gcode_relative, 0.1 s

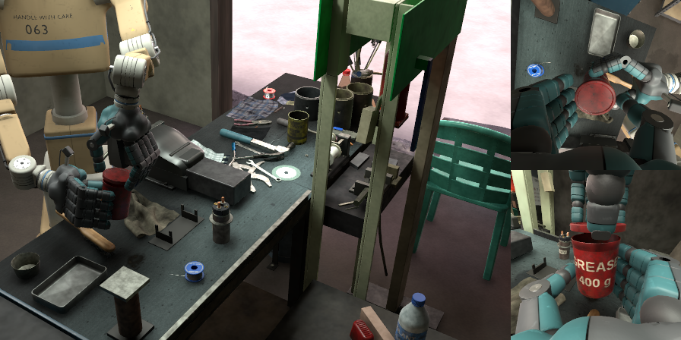R 722 139 166, 50 85 -15, 86 -47 21, 69, tips 0 -49 180, 43 46 183, 14 46 183, -14 46 183, -43 46 183. L 718 167 265, 7 -19 -98, -49 -86 14, 79, tips 0 53 180, 43 -52 184, 14 -52 184, -14 -52 184, -43 -52 184. Camera 2074 192 1094, -82 21 -53, 23 97 2

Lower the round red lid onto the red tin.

T1 G91 G1 X0.0 Y0.0 Z0.0 A0.0 B0.0 C0.0 S54.2
T2 G91 G1 X-0.6 Y-0.7 Z-2.2 A0.3 B-0.4 C0.2 S64.4
